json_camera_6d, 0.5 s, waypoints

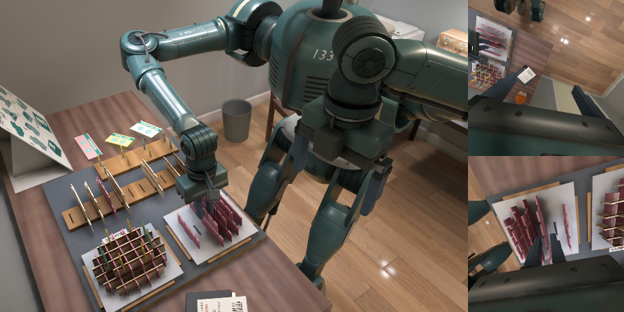R -71 132 914, 1 77 64, -83 36 -43, 18. L 144 41 559, 0 77 64, 69 47 -56, 110. Base. Camera 771, 0 -77 -64
{"right": {"position": [-0.071, 0.132, 0.914], "rotation": [0.563, 0.527, -0.636, -0.826, 0.364, -0.429], "gripper": 0.018}, "left": {"position": [0.144, 0.041, 0.559], "rotation": [0.725, -0.438, 0.532, 0.688, 0.466, -0.556], "gripper": 0.110}, "base": [0.000, 0.000, 0.000]}

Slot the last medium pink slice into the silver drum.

{"right": {"position": [-0.072, 0.103, 0.892], "rotation": [0.563, 0.527, -0.636, -0.826, 0.364, -0.430], "gripper": 0.018}, "left": {"position": [0.144, 0.041, 0.559], "rotation": [0.725, -0.438, 0.531, 0.688, 0.466, -0.556], "gripper": 0.110}, "base": [0.000, 0.000, 0.000]}
